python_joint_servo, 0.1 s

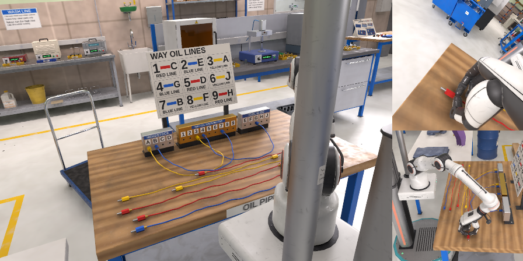R joints 45 59 54 -64 118 106, 433 -526 3, -1 -5 -100, -99 11 0, 0, tips 24 56 154, 26 76 156, 9 62 102, -14 57 91, -30 56 82. Torso joints 530. Base. Camera -311 472 590, 82 -41 -41, -47 -88 -6
arm.servo_j([0.782, 1.035, 0.935, -1.116, 2.060, 1.853])
arm.gripper.move(0.000)
arm.move_thumb(0.024, 0.056, 0.154)
arm.move_index(0.026, 0.076, 0.156)
arm.move_middle(0.009, 0.062, 0.102)
arm.move_ring(-0.014, 0.057, 0.091)
arm.move_little(-0.030, 0.056, 0.082)
torso.move(0.530)
base.move(0.000, 0.000, 0.000)

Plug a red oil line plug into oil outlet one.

arm.servo_j([0.782, 1.025, 0.930, -1.130, 2.083, 1.834])
arm.move_thumb(0.025, 0.060, 0.153)
arm.move_index(0.027, 0.073, 0.155)
arm.move_middle(0.009, 0.062, 0.097)
arm.move_ring(-0.014, 0.057, 0.087)
arm.move_little(-0.029, 0.057, 0.078)
